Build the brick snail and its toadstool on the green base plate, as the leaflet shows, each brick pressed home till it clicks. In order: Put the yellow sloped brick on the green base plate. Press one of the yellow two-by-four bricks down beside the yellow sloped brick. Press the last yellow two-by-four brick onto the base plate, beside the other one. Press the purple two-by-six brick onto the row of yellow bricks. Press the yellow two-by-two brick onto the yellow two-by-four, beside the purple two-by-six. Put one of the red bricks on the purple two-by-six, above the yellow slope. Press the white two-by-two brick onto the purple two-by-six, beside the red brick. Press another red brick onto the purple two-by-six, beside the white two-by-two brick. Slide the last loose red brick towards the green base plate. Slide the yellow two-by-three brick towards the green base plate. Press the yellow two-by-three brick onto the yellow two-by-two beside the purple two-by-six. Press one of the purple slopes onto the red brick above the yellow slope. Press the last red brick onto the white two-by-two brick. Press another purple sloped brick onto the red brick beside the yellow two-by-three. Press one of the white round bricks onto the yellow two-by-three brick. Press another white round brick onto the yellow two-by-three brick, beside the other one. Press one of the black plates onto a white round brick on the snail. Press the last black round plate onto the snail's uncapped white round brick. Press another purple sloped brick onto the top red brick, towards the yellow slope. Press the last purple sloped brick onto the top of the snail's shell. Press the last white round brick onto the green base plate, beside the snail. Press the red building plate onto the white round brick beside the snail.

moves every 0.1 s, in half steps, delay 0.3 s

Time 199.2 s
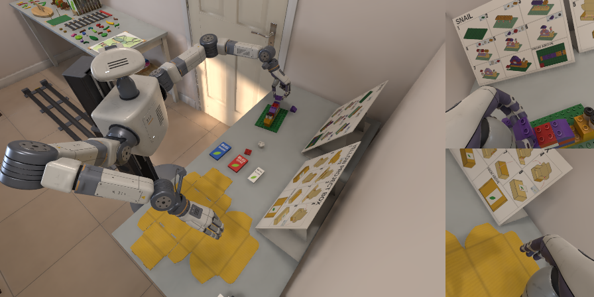C551 R483695326500600500597500477096t515488623i521606624m504606625r487607622l472604602e388606327 L572697497490597477409501542025t516474624i523433625m506434625r490458556l478459551e482656555

hold
L500502500500500500500
hold
hold
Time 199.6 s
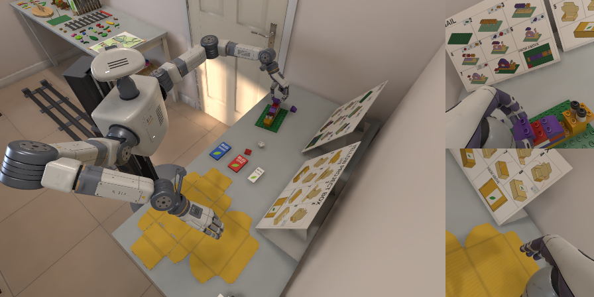C551 R484695326500600500597500477096t515488623i521606624m504606625r487607622l472604602e388606327 L571699496488597478412500547025t516474624i523433625m506434625r490458556l478459551e482657555

L502508499500502500500
L502514499501504498500
L502514499
L502508501t503468487r500499500
L499504502
